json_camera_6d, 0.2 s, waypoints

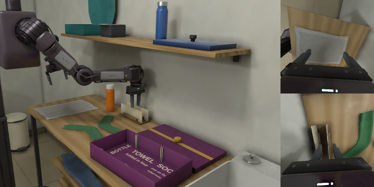R -30 68 1552, -2 96 28, -76 16 -62, 36. L -563 -90 1747, 12 92 38, 70 -35 62, 110. Base. Camera 607, 2 -96 -28
{"right": {"position": [-0.030, 0.068, 1.552], "rotation": [0.645, 0.229, -0.729, -0.764, 0.165, -0.624], "gripper": 0.036}, "left": {"position": [-0.563, -0.090, 1.747], "rotation": [-0.704, -0.195, 0.682, 0.700, -0.352, 0.622], "gripper": 0.110}, "base": [0.000, 0.000, 0.000]}

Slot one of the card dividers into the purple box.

{"right": {"position": [-0.026, 0.068, 1.551], "rotation": [0.641, 0.226, -0.733, -0.767, 0.167, -0.619], "gripper": 0.036}, "left": {"position": [-0.563, -0.090, 1.747], "rotation": [-0.704, -0.194, 0.683, 0.700, -0.351, 0.622], "gripper": 0.110}, "base": [0.000, 0.000, 0.000]}
